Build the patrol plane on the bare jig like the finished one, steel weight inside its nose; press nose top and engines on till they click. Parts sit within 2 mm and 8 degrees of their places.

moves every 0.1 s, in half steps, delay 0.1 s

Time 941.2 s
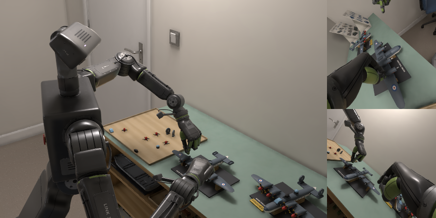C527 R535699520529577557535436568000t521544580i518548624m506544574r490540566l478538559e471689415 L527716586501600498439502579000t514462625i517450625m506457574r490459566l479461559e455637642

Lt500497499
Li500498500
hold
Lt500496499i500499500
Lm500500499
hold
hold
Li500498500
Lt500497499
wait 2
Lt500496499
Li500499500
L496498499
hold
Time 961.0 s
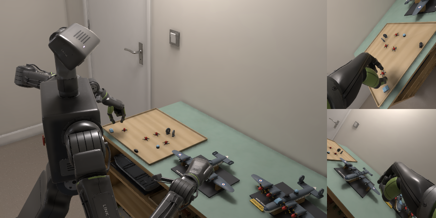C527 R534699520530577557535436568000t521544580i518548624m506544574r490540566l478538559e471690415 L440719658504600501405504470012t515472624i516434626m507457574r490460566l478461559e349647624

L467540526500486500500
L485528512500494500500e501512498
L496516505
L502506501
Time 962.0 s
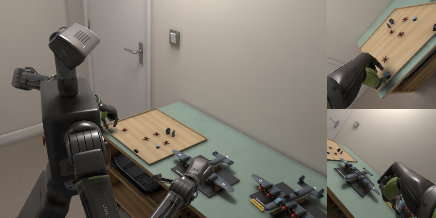C527 R534699521530577557535436568000t521544580i518548624m506544574r490540566l478538559e471690415 L434728664503600501408504461012t515472624i516434626m507457574r490460566l478461559e349649623

hold
L503498499
hold
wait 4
L502500501500498500500
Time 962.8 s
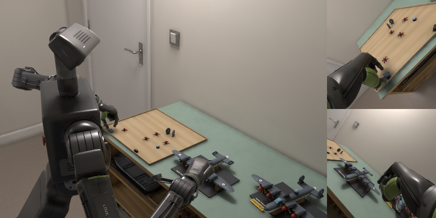C527 R534699521530577557535436568000t521544580i518548624m506544574r490540566l478538559e471690415 L435728664503600501408504461012t515472624i516434626m507457574r490460566l478461559e349649623

L501504503
L501510504
L501512503
L502510501
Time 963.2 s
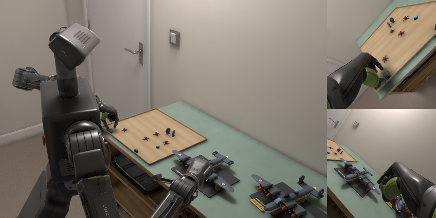C527 R534699521530577557535436568000t521544580i518548624m506544574r490540566l478538559e471690415 L435729664504600501408504460012t515472624i516434626m507457574r490460566l478461559e350649624

L500506500
L500502500
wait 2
Lt500495500i500504500
hold
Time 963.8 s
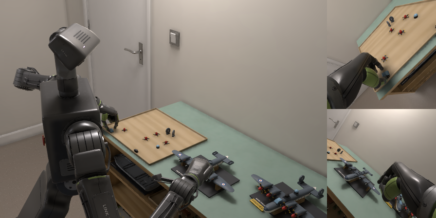C527 R534699521530577557535436568000t521544580i518548624m506544574r490540566l478538559e471690415 L435731665504600501408504460012t515472624i516434626m507457574r490460566l478461559e350650624

Li500504500
Lt500495500i500504500
Lt500496500i500504500
Lt500496500i500504500
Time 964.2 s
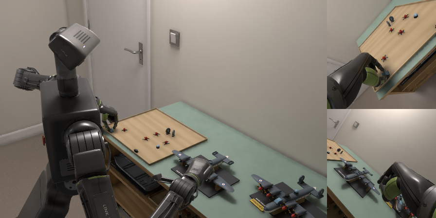C527 R534699521530577557535436568000t521544580i518548624m506544574r490540566l478538559e471690415 L435731665503600501408504460003t515466624i516439626m507457574r490460566l478461559e350650624

Lt500496500i500504500
Lt500496500i501504500
Lt500496500i501505500
Lt500495500i501505500
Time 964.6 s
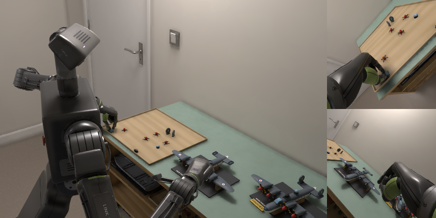C527 R534699521530577557535436568000t521544580i518548624m506544574r490540566l478538559e471690415 L435731665504600501408504460000t515461624i516444626m507457574r490460566l478461559e350650624

Lt500497499i500503499
Lt500497498i500504498m500500497r500499498l501499498
L501500498t501494498i501506498r500500497
Li501505498m500500497r500500497l501500497
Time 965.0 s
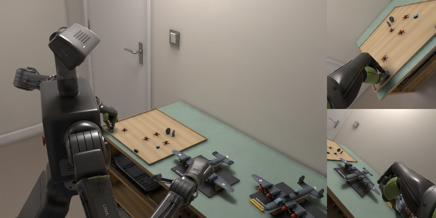C527 R534699521530577557535436568000t521544580i518548624m506544574r490540566l478538559e471690415 L435731665504600501408504460000t515460624i517448626m507457574r490460565l478461559e350650624

Li500503499m500500497r500499498l500500498
L504500499t500495500i500501500m500500499r500499500l500500499
L508500501t500496499m500500501r500500502l500500502
L512500502501500498500t500494498i500503499m500500503
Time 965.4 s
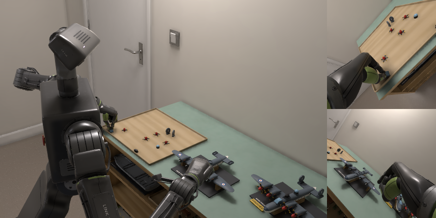C527 R534699520530577557535436568000t521544580i518548624m506544574r490540566l478538559e471690415 L435731665504600501408504461000t515460625i517449626m507457570r490459562l479460556e351650625

L516500504t501494498m500500501l500500501
L518500504t501493498i501506498m500500499r500500499l500500499
L516500504m500500498r500499498
Lm500500498r500500498l500500498
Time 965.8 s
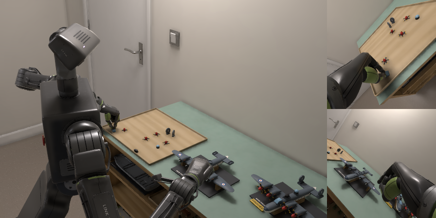C527 R534699521530577557535436568000t521544580i518548624m506544574r490540566l478538559e471690415 L438731665505600501408505460000t514459625i516448626m507457571r490460564l479461557e353651627

L504500499m500500498r500499498
hold
hold
Lm500500499l501499499
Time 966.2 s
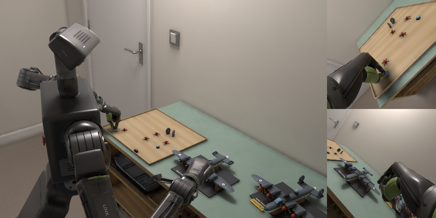C527 R534699520530577557535436568000t521544580i518548624m506544574r490540566l478538559e471690415 L439731666504600501408505460000t514458625i516448626m507457569r490459561l478461556e353651627

Lt501496499i501505499l501499500
Lt501504500i500497500m500500502r500501501l500500502
Lt501512500i499488500m500500505r500502503l500501503
Lt501514500i498482501m500500506r500501505l500502503
Lt500511500i498482499r500500502l500500502
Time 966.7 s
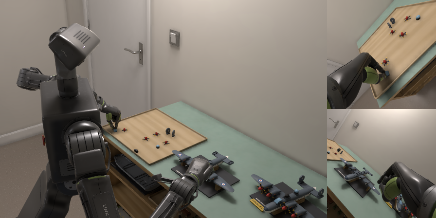C527 R534699521530577557535436568000t521544580i518548624m506544574r490540566l478538559e471690415 L439731666504600501408505460001t515465625i516443626m507457572r491460563l479461558e353651627

Li499492499r499500502
Li500500499l500500501
Lr500500501
hold
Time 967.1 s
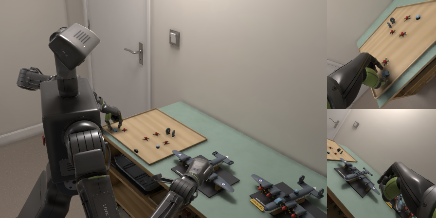C527 R534699521530577557535436568000t521544580i518548624m506544574r490540566l478538559e471690415 L439731666504600501408505460014t515474625i515432625m507457575r490460566l478461560e353651627

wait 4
L500502500502508501500e504494506
L498508499502516501500e510492512
L499510497500512500500
L501508498500506500500
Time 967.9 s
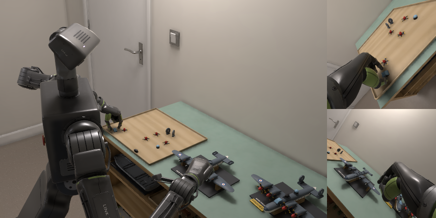C527 R534699521530577557535436568000t521544580i518548624m506544574r490540566l478538559e471690415 L439732666504600502406505466014t515474625i515432625m507457575r490460566l478461560e354650628

hold
L501500498
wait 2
Lt500494500i500505500
hold
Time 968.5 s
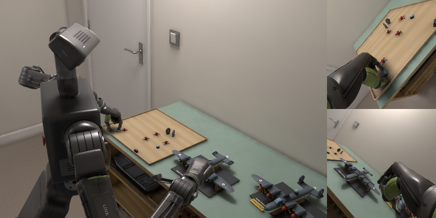C527 R534699521530577557535436568000t521544580i518548624m506544574r490540566l478538559e471690415 L439733666504600501405505468014t515474625i515432625m507457575r490460566l478461560e354649629

Lt500494500i500505500
Lt500494500i500505500
Lt500494500i501505500
Lt500494499i501506500
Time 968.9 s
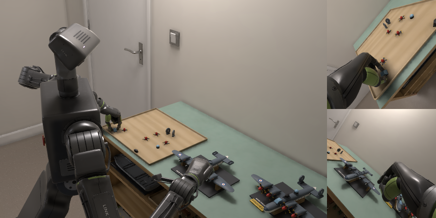C527 R534699521530577557535436568000t521544580i518548624m506544574r490540566l478538559e471690415 L439733665504600501405504468005t515467625i515438626m507457575r490460566l478461560e354649629

Li500504499m500500499
Lt501492497i501508497m500500497r500500498l500499498
Lt501490496i501509496r500500497l501500497
Lt501489497i502510497m500500497l501499497
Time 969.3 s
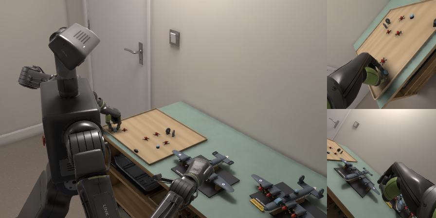C527 R534699521530577557535436568000t521544580i518548624m506544574r490540566l478538559e471690415 L439733665504600501405504468003t515466625i516440625m507456572r490460564l479461558e354649629

Lm500500497r500500497l501499497
Lm500500497r500500497
hold
Lm500500497r500500497l500500498
